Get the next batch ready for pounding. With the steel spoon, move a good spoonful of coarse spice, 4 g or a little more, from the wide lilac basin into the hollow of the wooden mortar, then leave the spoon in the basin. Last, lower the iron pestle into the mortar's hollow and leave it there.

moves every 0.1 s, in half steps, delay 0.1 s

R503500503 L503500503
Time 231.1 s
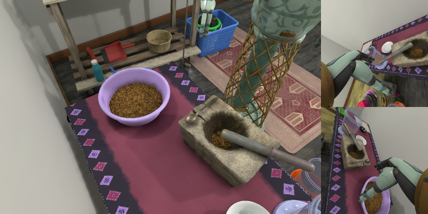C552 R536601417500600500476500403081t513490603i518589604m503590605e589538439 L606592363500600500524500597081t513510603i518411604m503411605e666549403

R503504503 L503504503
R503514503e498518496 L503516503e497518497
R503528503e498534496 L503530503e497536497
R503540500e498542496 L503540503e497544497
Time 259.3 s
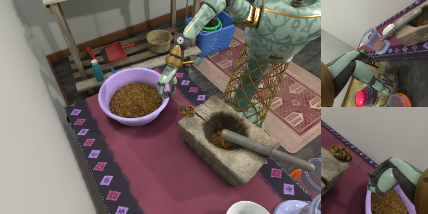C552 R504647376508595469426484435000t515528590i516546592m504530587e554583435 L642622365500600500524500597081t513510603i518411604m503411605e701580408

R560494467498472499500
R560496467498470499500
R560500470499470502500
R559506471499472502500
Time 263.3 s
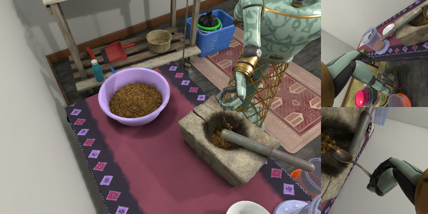C552 R543631353418551474523486404000t515528590i516546592m504530587e572576431 L643622365500600500524500597081t513510603i518411604m503411605e701580408

hold
R499500504500500500500
R499500504
hold
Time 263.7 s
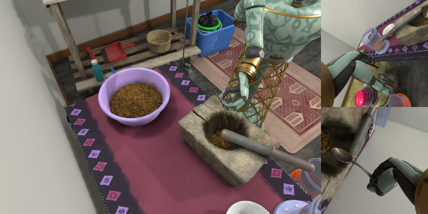C552 R544631353416548473524487404000t515528590i516546592m504530587e574576430 L643622365500600500524500597081t513510603i518411604m503411605e701580408

hold
R489488504499502492500
R479478506498506480500
R471470509498510472500
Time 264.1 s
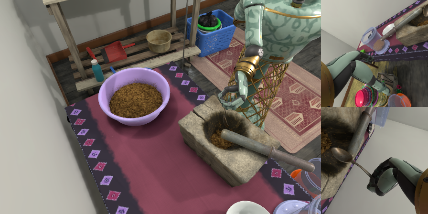C552 R542629353418552474522486403000t515528590i516546592m504530587e573575431 L643622365500600500524500597081t513510603i518411604m503411605e701581408

R464468511497510469500
R459472518495512469500
R452478525492516472500
R445490537491522477500e484496515
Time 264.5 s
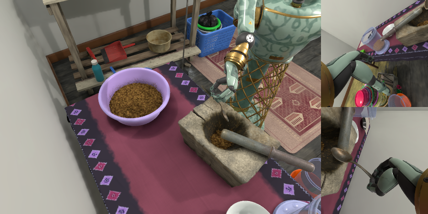C552 R536624355429567479511481403000t515528590i516546592m504530587e570573436 L643622365500600500524500597081t513510603i518411604m503411605e701581408

R438502545490526478500e477500517
R434508549490528478500
R433510554491528479500
R435512555490528481500
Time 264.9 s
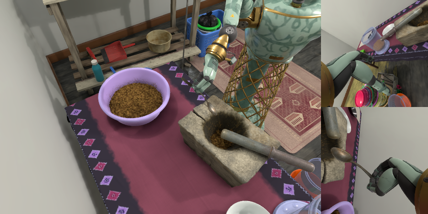C552 R521624365440579486486473405000t515528590i516546592m504530587e564572442 L643622365500600500524500597081t513510603i518411604m503411605e701581408

R435514555490528481500
R438518555490528481500
R441520554488530480500
R441520554490530481500
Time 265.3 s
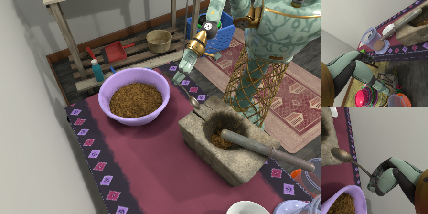C552 R508628376449586491465470411000t515528590i516546592m504530587e557574448 L642622365500600500524500597081t513510603i518411604m503411605e701581408

R442522553490528481500
R445526553490528481500
R445528553490528481500
R446530554490528481500
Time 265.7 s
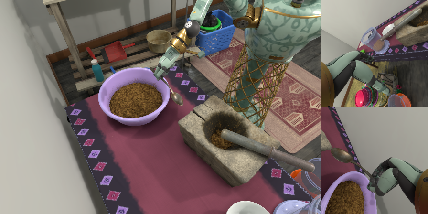C552 R493634389463593493439471426000t515528590i516546592m504530587e550577452 L642622365500600500524500597081t513510603i518411604m503411605e701581408

R447534552491528479500
R449540551491528479500
R450546552490530481500
R452552551490530481500
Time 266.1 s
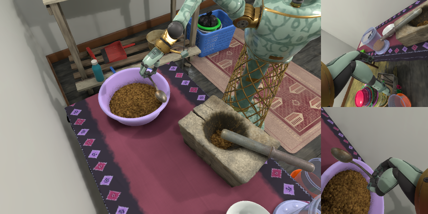C552 R481643400478597493421477443000t515528590i516546592m504530587e543584457 L642622365500600500524500597081t513510603i518411604m503411605e701581408

R454560551490528481500
R458568546490526481500
R462576541490524484500
R470584535492520488500
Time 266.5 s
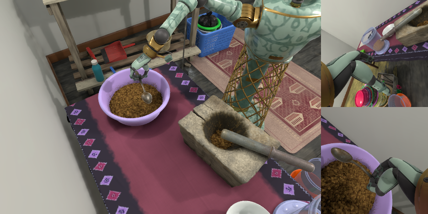C552 R471658410491599488408487463000t515528590i516546592m504530587e535595460 L642622365500600500524500597081t513510603i518411604m503411605e701581408

R478586526495514490500
R487580518497510495500
R496568515498506496500
R501548508498502499500
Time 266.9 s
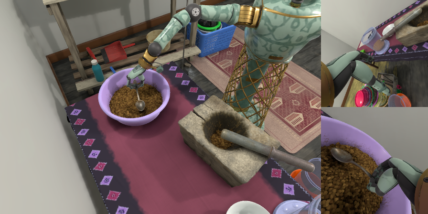C552 R466676415496599486404492473000t515528590i516546592m504530587e531609458 L642622365500600500524500597081t513510603i518411604m503411605e702581408

R503528505
R506512502
R506502502500500500500
Rm501500499
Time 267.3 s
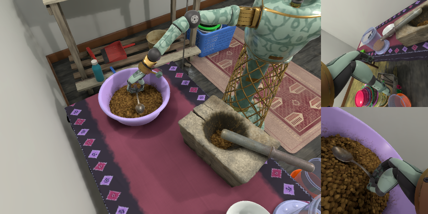C552 R466682415497599485404493473000t515528590i516546592m504530587e531615456 L642622365500600500524500597081t513510603i518411604m503411605e702581408

hold
Rm501501498
Rm501501499
R509496502
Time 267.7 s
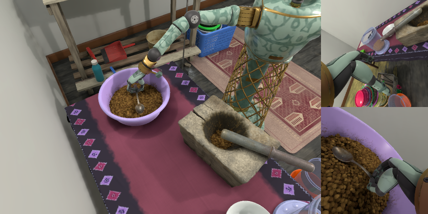C552 R466682415497599485404493473000t515528590i516546592m505531585e531615456 L642622365500600500524500597081t513510603i518411604m503411605e701581408

R510494501m500500501
hold
hold
hold
